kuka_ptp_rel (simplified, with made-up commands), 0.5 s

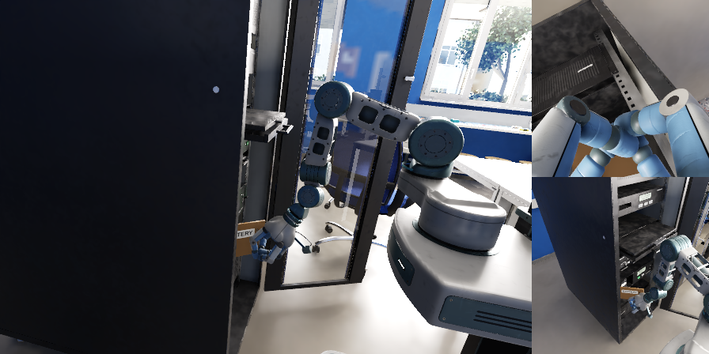R joints 80 -65 67 116 -19 -30 -42, 494 -169 615, 51 15 -85, 78 33 53, 0, tips 0 9 130, 6 0 143, 0 11 150, -6 0 143. Torso joints 541. Camera 366 597 1155, 16 -93 -32, -98 -20 10

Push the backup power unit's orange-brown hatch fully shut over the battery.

PTP_REL {A1 5.88, A2 3.35, A3 6.72, A4 -12.57, A5 -1.79, A6 -4.12, A7 -16.40}
SET_middle({middle_x 0.0, middle_y 0.5, middle_z -0.1})
